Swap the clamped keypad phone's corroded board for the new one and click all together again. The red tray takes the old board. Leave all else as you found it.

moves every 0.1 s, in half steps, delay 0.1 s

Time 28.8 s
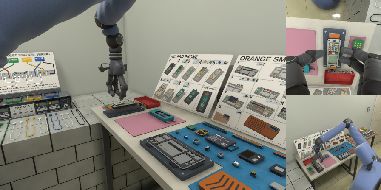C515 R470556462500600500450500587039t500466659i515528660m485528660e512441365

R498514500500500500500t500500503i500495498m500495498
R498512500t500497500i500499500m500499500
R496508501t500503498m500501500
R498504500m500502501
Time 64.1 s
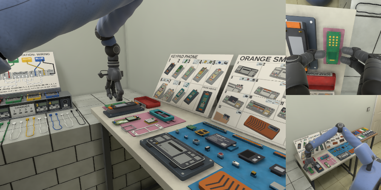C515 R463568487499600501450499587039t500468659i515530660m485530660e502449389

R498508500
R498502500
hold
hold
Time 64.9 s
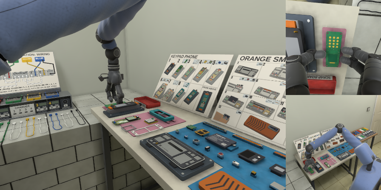C515 R463572487499600501450499587039t500468659i515530660m485530660e503451390

R496506501
R496504501
R498502500
hold
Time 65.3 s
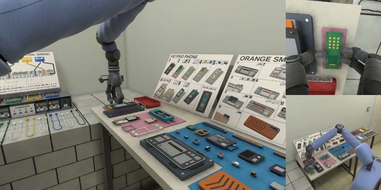C515 R463573487500600501450499587039t500468659i515530660m485530660e503452390

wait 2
Rt500505500i500495500m500495500
hold
Rt500505500m500495500
Rt500499500i500500499m500500499
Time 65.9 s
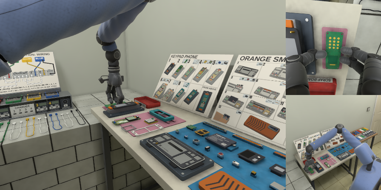C515 R463573487500600501450499587034t500471659i515528660m485527660e503452390

Rt500501499i500499499m500499499
hold
R498496500t500502499i500498500m500498500
R498494500
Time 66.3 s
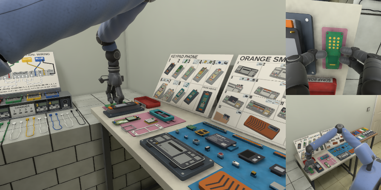C515 R463573487500600501450499587034t500471658i515527660m485527660e503452390

R498486500
R498478498
R503464491
R509452478e504472471
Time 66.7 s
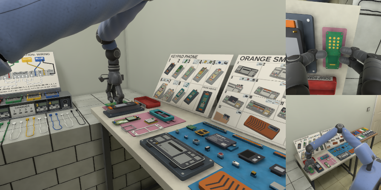C515 R463570487500600501450499587033t500471658i515527660m485527660e503450389

R522450456e517468449
R536462430e534478428
R545478421e541488421
R542492427e538498430
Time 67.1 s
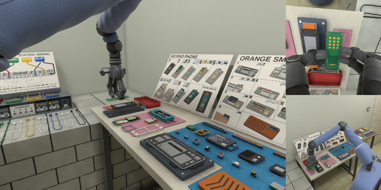C515 R469561476500600502450498587033t500471658i515527660m485527660e509444374

R530500445e529502449
R517504465e518504469
R508506483
R501506494
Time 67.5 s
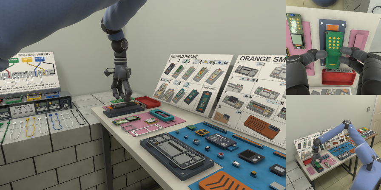C515 R475562465499600502450498587033t500471658i515527660m485527660e513444366

R498504498
hold
hold
R498498500
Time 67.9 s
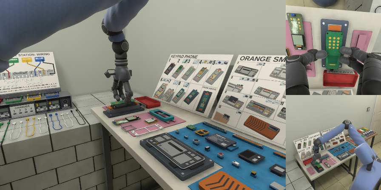C515 R476563465499600501450499587033t500471658i515527660m485527660e513445366

hold
R498500500
R498504500
R498506500
R498506500
R496506501
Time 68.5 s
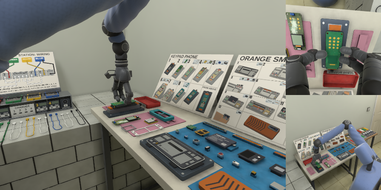C515 R476564465499600501450499587033t500471658i515527660m485527660e514446367

R496506501
R498506500
hold
R498500500
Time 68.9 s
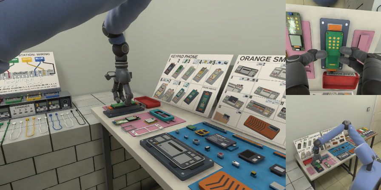C515 R476566465499600501450499587034t500471658i515527660m485527660e514447367

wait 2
Rt500501500
Rt500501500i500500501m500500501
Rt500498500i500502500m500502500
Rt500497500i500503500m500503500
Rt500495500i500505500m500505500
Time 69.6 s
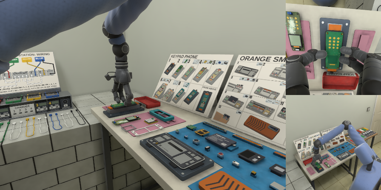C515 R476566465499600501450499587036t500470659i515528661m485528660e514447367

Ri500505500m500505500
hold
hold
hold
R498494500
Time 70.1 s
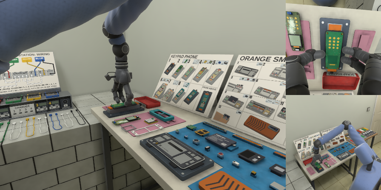C515 R476566465499600501450499587044t500466659i515533661m485533661e514447367

R498488500
R498480498
R502476488
R512478470
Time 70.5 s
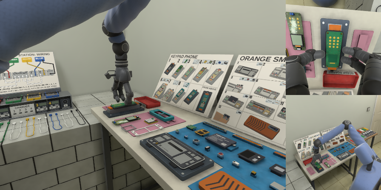C515 R476562463500600501450499587045t500466659i515533661m485533661e514445365

R523484448e518492447
R532490429e526494427
R538496417e532500414
R543500411e533506406
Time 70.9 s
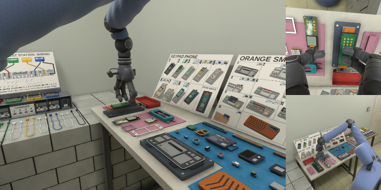C515 R484561448499600502450498587045t500466659i515533661m485533661e519444351

R545498408e528508405
R543496407e525508399
R541496409500498500500e522510400
R543498409e518512400
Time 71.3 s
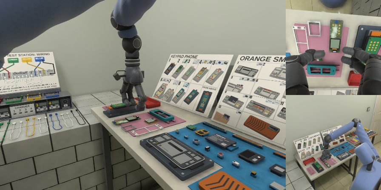C515 R492561431499600502450498586045t500466659i515533661m485533661e524445329

R543500411e516514401
R541502411e512518403
R533512424e511522422
R524526446e510526448
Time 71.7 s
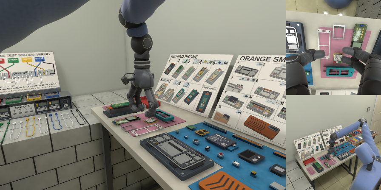C515 R502563411499600503449497586045t500466659i515533661m485533661e527448309

R514534472
R504532487
R499522496
R496514501
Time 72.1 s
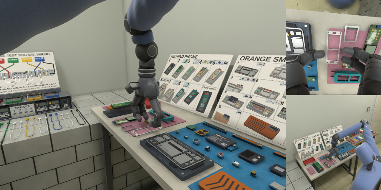C515 R503569408499600502449498586045t500466659i515533661m485533661e529452306

R496506501
hold
hold
hold
R498506500
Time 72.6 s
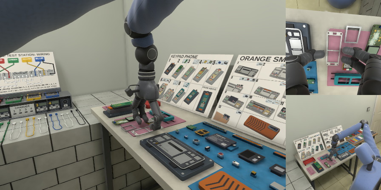C515 R503570408499600502449498586045t500466659i515533661m485533661e529453306

R498514500
R498516500
R498514500
R496510501
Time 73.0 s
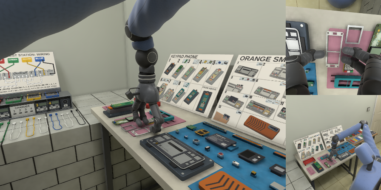C515 R503574408499600502449498586045t500466659i515533661m485533661e530455307

R496504501
R498500500
hold
R498498500
hold
Rt500502500i500495500m500495500
hold
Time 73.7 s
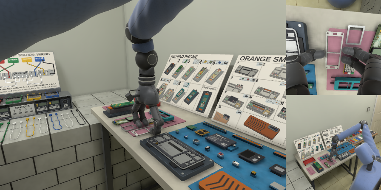C515 R503575408499600502449498586042t500467659i515532660m485531660e530456307

Rt500502500i500495500m500495500
Rt500506500i500495500m500495500
Ri500495500m500495500
Rt500501500i500499500m500499500
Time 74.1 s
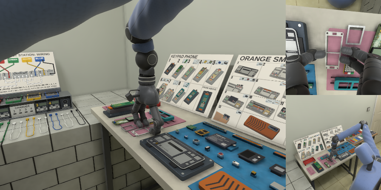C515 R503575408499600502449498586036t500469660i515528661m485528661e530456307

Rt500502498i500497498m500497498
hold
Rt500504498i500496498m500496498
R498494500i500497499m500497499
R498490500
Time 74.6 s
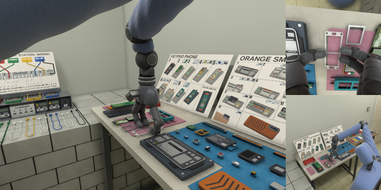C515 R503575408499600502449498586036t500469659i515527660m485527660e530456307

R498482500e495490495
R496474503
R491462509
R487450520
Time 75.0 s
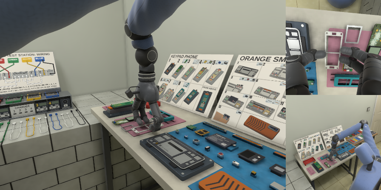C515 R503570409499600502449498586036t500469659i515528660m485528660e529452307

R476448544
R465454566e485468565
R458474583e487474587
R453488590e488486595
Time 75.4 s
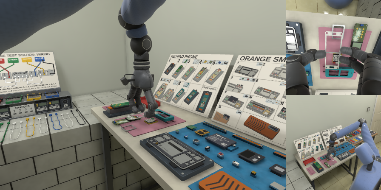C515 R497561422499600502449498586036t500469659i515528660m485528660e525445320

R451496592e488496599
R451496592e484498597
R451496594e480498596
R451498592e479502592
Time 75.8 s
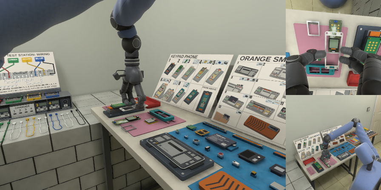C515 R486561444499600501449499586036t500469659i515528660m485528660e521444342

R452498588e477504588
R456498585e474504585
R461498575e476506572
R468498559e480506558
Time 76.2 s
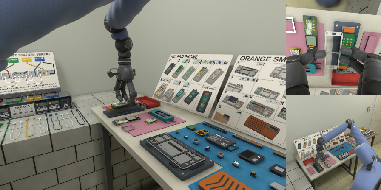C515 R477561461499600501449499586036t500469658i515528660m485527660e515443360

R477502538
R487506520502502500500
R493508507
R496506503
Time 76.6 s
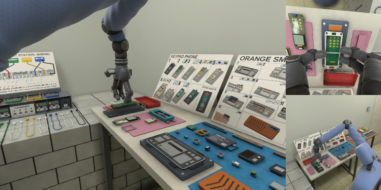C515 R475563465499600502450498587035t500470658i515527660m485527660e513445366

R498502500
R498500500
hold
Rt500504499i500496499m500496499
hold
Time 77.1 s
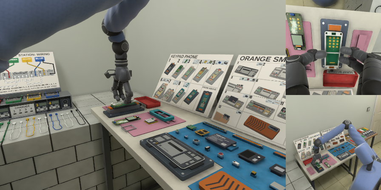C515 R475563465499600502450498587034t500470658i515527660m485527660e514445366

R496502503t500505498i500495498m500495498
R496504503t500506498m500495498
R496506503i500495498m500494498
R496504503t500507498
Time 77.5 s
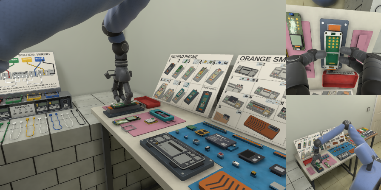C515 R475564465499600502450498587033t500471659i515526660m485526660e514446367

R496502501
R498504500
hold
hold
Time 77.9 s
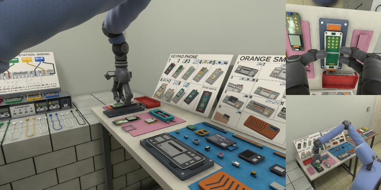C515 R475565466499600502450498587033t500471659i515526660m485526660e514446367

hold
R498504498
R498508498
R498512498
R498514500
hold
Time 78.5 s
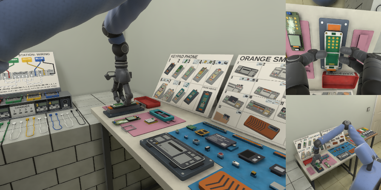C515 R475566466500600502450498587033t500471658i515527660m485527660e514447367

hold
R498508498
R498504498
R498502498
R498500498
hold
